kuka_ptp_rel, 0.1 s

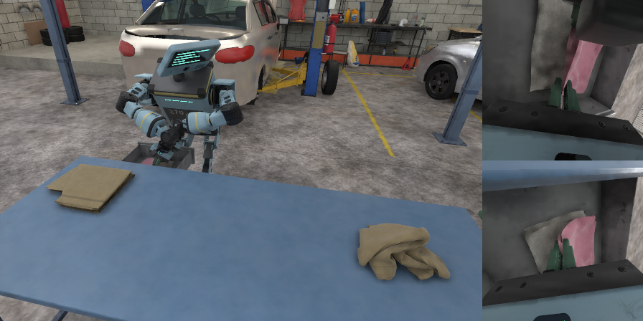R joints 132 -6 -116 74 -85 94 75, 523 -25 759, 5 -49 -87, 2 -87 49, 4. L joints 130 25 -113 126 56 -46 118, 415 -20 758, 22 -48 -85, -1 -87 49, 7. Torso joints 289. Base. Camera 1737 664 1588, -85 -15 -51, -19 98 2

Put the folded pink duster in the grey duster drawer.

R: PTP_REL {A1 -0.59, A2 -0.77, A3 -0.19, A4 -1.24, A5 -0.07, A6 0.06, A7 -0.23}
R: GRIP(0.0)
L: PTP_REL {A1 -0.48, A2 0.53, A3 -0.33, A4 0.17, A5 -0.73, A6 0.12, A7 -0.11}
L: GRIP(5.3)
